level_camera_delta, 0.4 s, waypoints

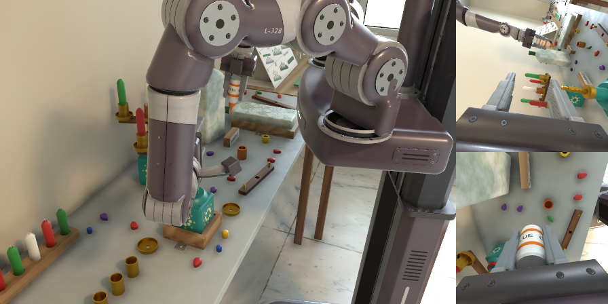R 25 440 1141, -12 99 4, 97 13 -22, 35. L -55 368 720, 13 0 99, 0 100 0, 55. Base. Camera 659, 1 49 87, 100 -2 0

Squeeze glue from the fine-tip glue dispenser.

R541523563495504487492 L499500500 B500500500
